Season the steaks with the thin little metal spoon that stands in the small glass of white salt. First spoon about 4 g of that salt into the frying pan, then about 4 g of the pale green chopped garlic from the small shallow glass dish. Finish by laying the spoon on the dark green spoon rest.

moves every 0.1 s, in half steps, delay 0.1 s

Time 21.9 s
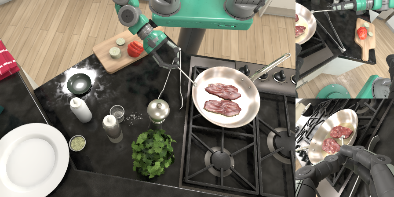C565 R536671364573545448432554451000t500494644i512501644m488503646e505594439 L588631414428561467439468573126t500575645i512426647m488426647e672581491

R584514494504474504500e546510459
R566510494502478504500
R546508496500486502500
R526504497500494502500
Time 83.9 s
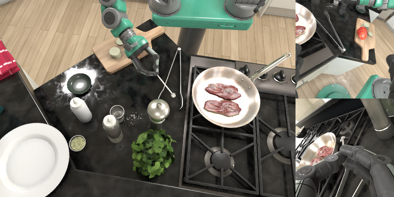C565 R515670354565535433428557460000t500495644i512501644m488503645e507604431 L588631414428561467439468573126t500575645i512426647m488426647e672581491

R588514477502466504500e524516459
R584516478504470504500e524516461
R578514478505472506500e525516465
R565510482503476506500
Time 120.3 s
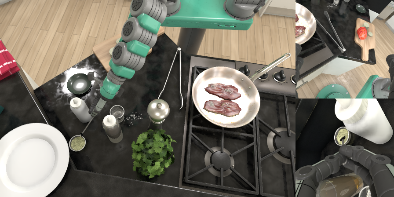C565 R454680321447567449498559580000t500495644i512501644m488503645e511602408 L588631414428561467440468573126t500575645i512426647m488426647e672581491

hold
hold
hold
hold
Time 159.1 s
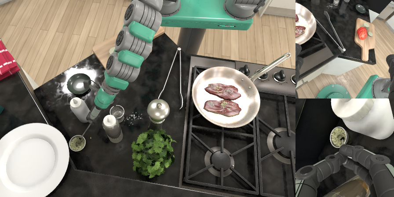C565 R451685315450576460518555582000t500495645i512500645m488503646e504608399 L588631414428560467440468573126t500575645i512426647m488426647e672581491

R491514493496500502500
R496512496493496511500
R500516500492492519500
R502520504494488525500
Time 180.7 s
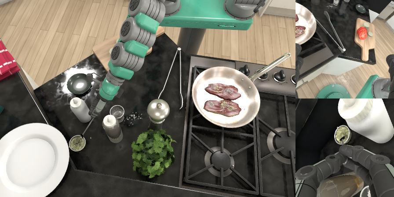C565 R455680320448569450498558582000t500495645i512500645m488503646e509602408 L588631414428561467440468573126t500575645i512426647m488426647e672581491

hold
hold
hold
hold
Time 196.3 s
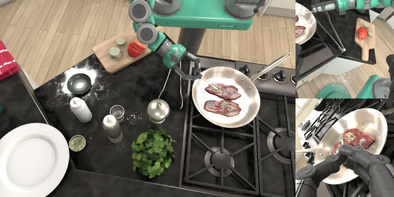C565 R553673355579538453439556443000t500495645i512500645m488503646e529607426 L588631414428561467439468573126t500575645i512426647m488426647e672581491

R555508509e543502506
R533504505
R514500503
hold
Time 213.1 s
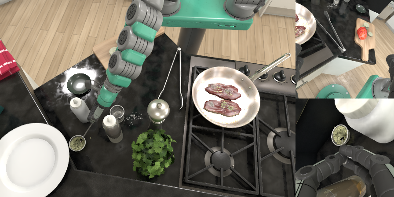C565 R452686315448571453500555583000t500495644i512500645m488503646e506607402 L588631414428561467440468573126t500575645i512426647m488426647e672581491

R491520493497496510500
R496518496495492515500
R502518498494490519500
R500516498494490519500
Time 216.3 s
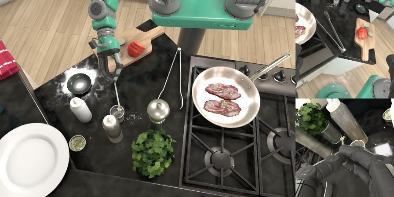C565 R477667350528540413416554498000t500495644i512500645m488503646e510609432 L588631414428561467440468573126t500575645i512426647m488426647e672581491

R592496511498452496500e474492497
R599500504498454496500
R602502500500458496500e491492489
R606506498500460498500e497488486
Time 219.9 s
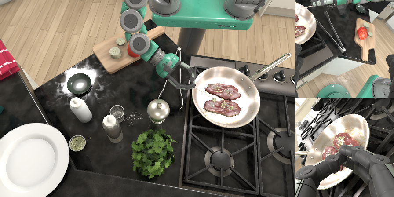C565 R542674346579539453439555443000t500495644i512500645m488503646e517609419 L588631414428561467440468573126t500575645i512426647m488426647e672581491

hold
hold
hold
hold
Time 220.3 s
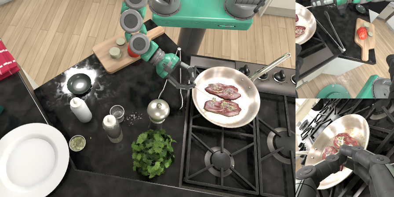C565 R542674346579539453439555443000t500495644i512500645m488503646e517609419 L588631414428561467440468573126t500575645i512426647m488426647e672581491

hold
hold
hold
hold
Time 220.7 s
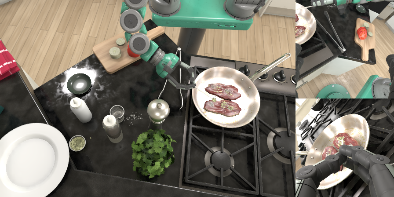C565 R542674346579539453439555443000t500495644i512500645m488503646e517609419 L588631414428561467440468573126t500575645i512426647m488426647e672581491

hold
hold
hold
hold
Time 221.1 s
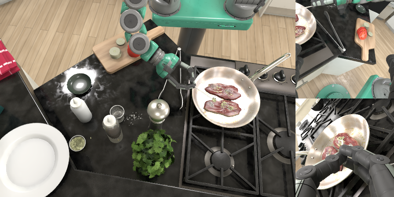C565 R542674346579539453439555443000t500495644i512500645m488503646e517609419 L588631414428561467440468573126t500575645i512426647m488426647e672581491

hold
hold
hold
hold
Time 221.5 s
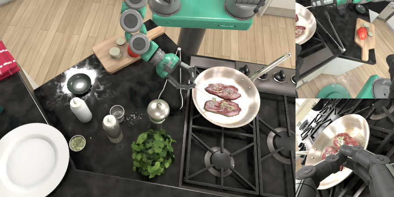C565 R542674346579539453439555443000t500495644i512500645m488503646e517609419 L588631414428561467440468573126t500575645i512426647m488426647e672581491

hold
hold
hold
hold
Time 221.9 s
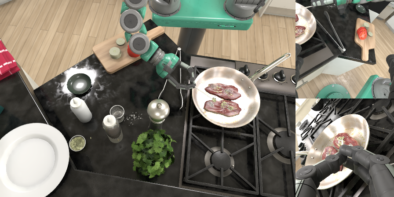C565 R542674346579539453439555443000t500495644i512500645m488503646e517609419 L588631414428561467440468573126t500575645i512426647m488426647e672581491

hold
hold
hold
hold
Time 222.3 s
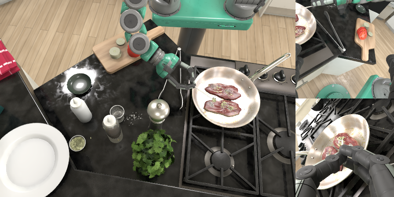C565 R542674346579539453439555443000t500495644i512500645m488503646e517609419 L588631414428561467440468573126t500575645i512426647m488426647e672581491

hold
hold
hold
hold
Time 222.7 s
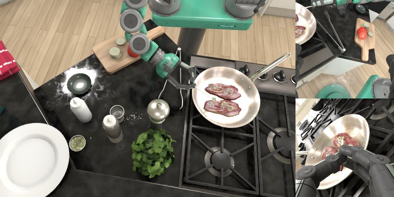C565 R542674346579539453439555443000t500495644i512500645m488503646e517609419 L588631414428561467440468573126t500575645i512426647m488426647e672581491

R502502500483492512500e512508499
R504506500464482524500e520514498
R506508499447474533500e524516500
R506506497435470538500e522516500
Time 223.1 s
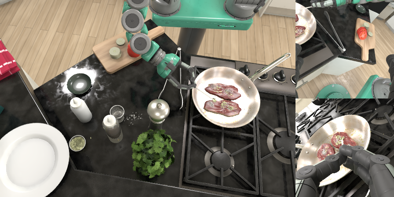C565 R543675346579540453440530426000t500495644i512500645m488503646e520611419 L588631414428561467440468573126t500575645i512426647m488426647e672581491

R506504495428464543500e512506499
R508500495422460548500
R510500495420458548500
R509500493418456548500e504506496
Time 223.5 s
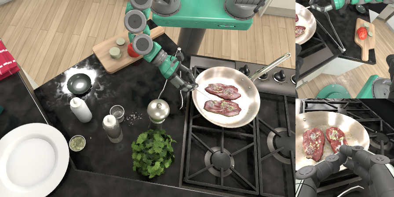C565 R545676344579540453470458414000t500495644i512500645m488503646e524614419 L588631414428561467440468573126t500575645i512426647m488426647e672581491

R509500491418454546500e487494491
R507502491420456546500e491500491
R505506491428460541500e499508492
R505506491435464536500e495504492
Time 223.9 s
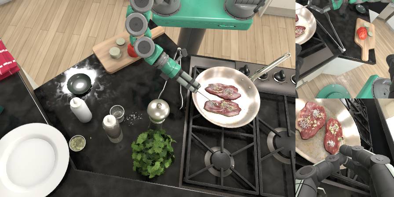C565 R546676343580540455509418444000t500495644i512500645m488503646e522614417 L588631414428561467440468573126t500575645i512426647m488426647e672581491

R505504493447470529500
R503500494458476522500
R500498496471486515500
R494494499485494508500
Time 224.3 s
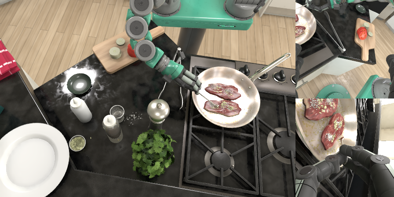C565 R547676342581540457532408476000t500495644i512500645m488503646e521615416 L588631414428561467440468573126t500575645i512426647m488426647e672581491

R484488504496502500500
R473480509504508496500
R459476512509514489500
R447474515517520484500
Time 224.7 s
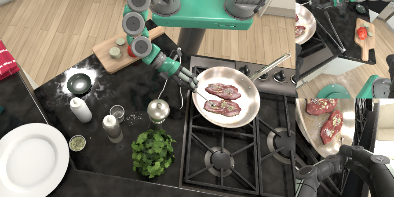C565 R541672343579538453528408473000t500495644i512500645m488503646e519612418 L588631414428560467440468573126t500575645i512426647m488426647e672581491

R435474516524526482500
R427474517530532479500e468474527
R421478518534536475500e467476529
R415480518537540470500e461474532
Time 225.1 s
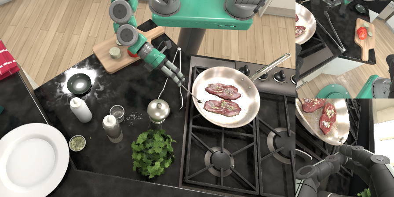C565 R526667347573537443505413450000t500495644i512500645m488503646e511607424 L588631414428560467440467573126t500575645i512426647m488426647e672581491

R411482515539544466500e457472532
R405486515543548464500e457472534
R403490513544552460500e457474536
R403492512544556456500e459476536
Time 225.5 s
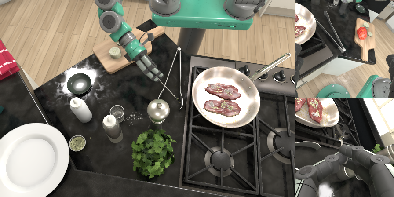C565 R503664350559538429457441432000t500495644i512500645m488503646e502601431 L588631414428560467440467573126t500575645i512426647m488426647e672581491

R402498508542560452500e463478534
R406500503539562448500e467480533
R407504499537564446500e473482531
R413504494533566445500e480484526
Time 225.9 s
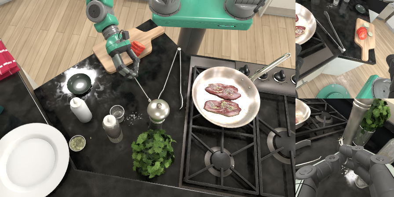C565 R482664350540540418414485451000t500495644i512500645m488503646e494597438 L588631414428560467440467573126t500575645i512426647m488426647e672581491

R419506490529570443500
R428510485525570445500
R438512482521572446500
R446514477515574446500e509490511
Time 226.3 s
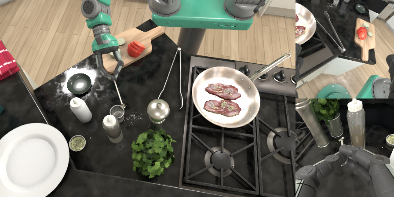C565 R466666347513544411404529501000t500495644i512500645m488503646e490594443 L588631414428560467440467573126t500575645i512426647m488426647e672581491

R459516472509576451500e518494502
R469520467507576453500e531496487
R482522462508574457500e560500460
R488520457506574463500
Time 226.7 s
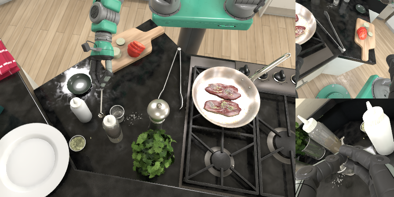C565 R459670341485548414428555543000t500495644i512500645m488503646e495594440 L588631414428561467440468573126t500575645i512426647m488426647e672581491

R495518452505572467500
R503520449507568471500
R507520445508562477500
R507520445508556481500e554524416
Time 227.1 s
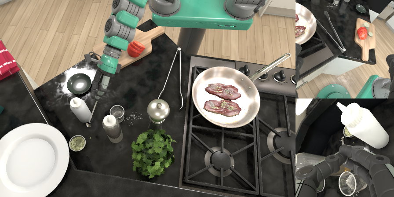C565 R457675331459559431471564571000t500495644i512500645m488503646e512597424 L588631414428561467439468573126t500575645i512426647m488426647e672581491

R503516447509550485500e519520426
R493514452509544489500e497522428
R490516461512532495500e494524436
R491514467510520497500
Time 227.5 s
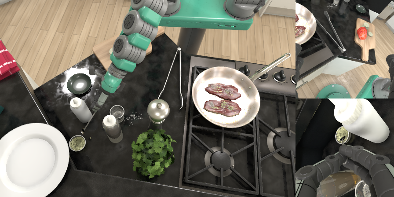C565 R455679322446568450500560580000t500495644i512500645m488503646e511601410 L588631414428560467439468573126t500575645i512426647m488426647e672581491

R494506480506510499500
hold
hold
R502498498500500502500
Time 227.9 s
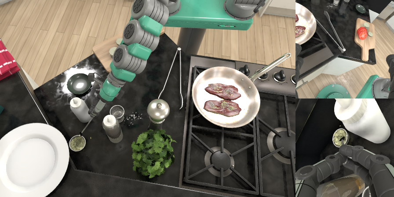C565 R454680320444569454504557582000t500495644i512500645m488503646e511603406 L588631414428561467440468573126t500575645i512426647m488426647e672581491

hold
hold
hold
hold
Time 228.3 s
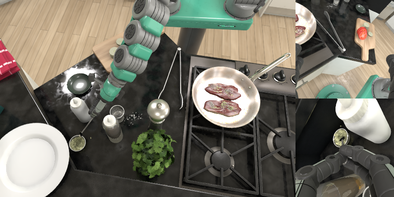C565 R454680320444569454504557582000t500495644i512500645m488503646e511603406 L588631414428561467440468573126t500575645i512426647m488426647e672581491

hold
hold
hold
hold
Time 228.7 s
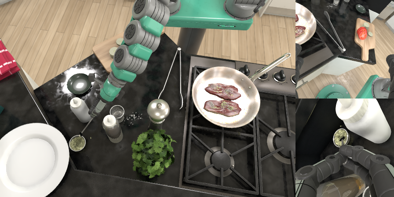C565 R454680320444569454504557582000t500495644i512500645m488503646e511603406 L588631414428561467440468573126t500575645i512426647m488426647e672581491

hold
hold
hold
hold
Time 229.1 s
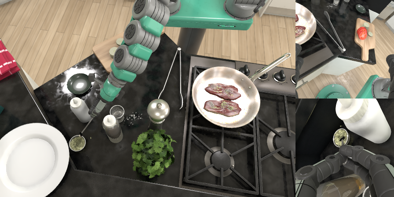C565 R454680320444569454504557582000t500495644i512500645m488503646e511603406 L588631414428561467440468573126t500575645i512426647m488426647e672581491

hold
hold
hold
hold
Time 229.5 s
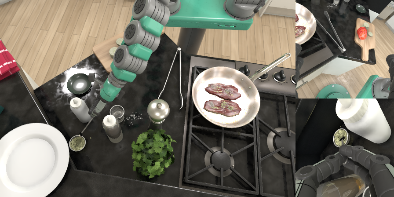C565 R454680320444569454504557582000t500495644i512500645m488503646e511603406 L588631414428561467440468573126t500575645i512426647m488426647e672581491

hold
hold
hold
hold
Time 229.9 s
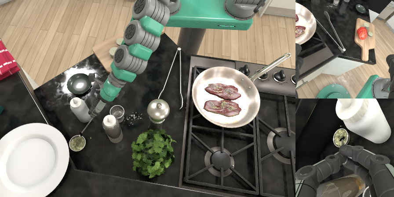C565 R454680320444569454504557582000t500495644i512500645m488503646e511603406 L588631414428561467440468573126t500575645i512426647m488426647e672581491

hold
hold
hold
hold
